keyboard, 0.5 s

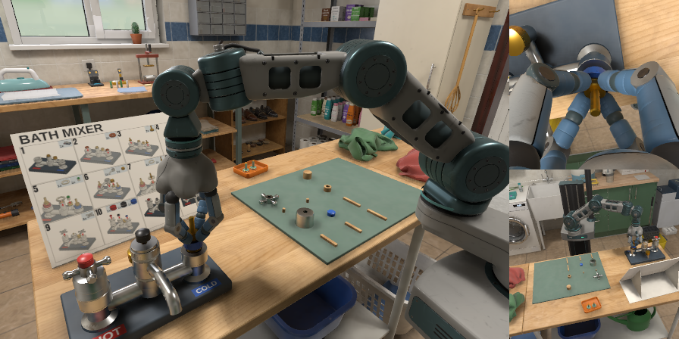R -113 347 485, 0 100 1, 92 0 -38, 17, tips 0 -18 157, 19 0 157, 0 18 157, -17 0 157. Base. Camera 478, 1 41 91, 100 -2 0

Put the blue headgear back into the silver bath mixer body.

> f2 e2 x15
